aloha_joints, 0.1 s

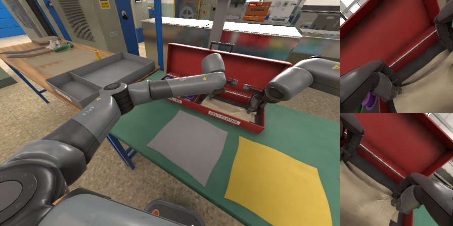R joints 87 83 -82 103 -109 65 -116, 593 -251 43, -1 0 -100, 95 -30 -1, 0, tips 18 39 123, 24 55 125, 6 55 124, -14 43 57. L joints 77 28 -64 87 51 -75 58, 655 -78 45, -1 -1 -100, -96 28 1, 0, tips 16 -37 123, 24 -51 124, 6 -50 124, -14 -43 57. Torso joints 461. Base. Head 14 46. Camera 128 20 417, 68 17 -72, 25 -97 0
[1.348, 0.492, -1.117, 1.511, 0.891, -1.302, 1.004, 0.00, 0.016, -0.037, 0.123, 0.024, -0.051, 0.124, 0.006, -0.050, 0.124, -0.014, -0.043, 0.057, 1.522, 1.451, -1.435, 1.803, -1.896, 1.143, -2.031, 0.00, 0.018, 0.039, 0.123, 0.024, 0.055, 0.125, 0.006, 0.055, 0.124, -0.014, 0.043, 0.057, 0.461, 0.000, 0.000, 0.000, 0.249, 0.798]

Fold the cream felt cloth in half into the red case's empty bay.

[1.372, 0.503, -1.090, 1.524, 0.916, -1.337, 0.995, 0.00, 0.023, -0.075, 0.103, 0.022, -0.032, 0.114, 0.006, -0.033, 0.113, -0.013, -0.043, 0.057, 1.547, 1.467, -1.413, 1.806, -1.864, 1.177, -2.058, 0.00, 0.023, 0.074, 0.103, 0.022, 0.035, 0.115, 0.006, 0.038, 0.114, -0.013, 0.042, 0.057, 0.461, 0.000, 0.000, 0.001, 0.249, 0.798]
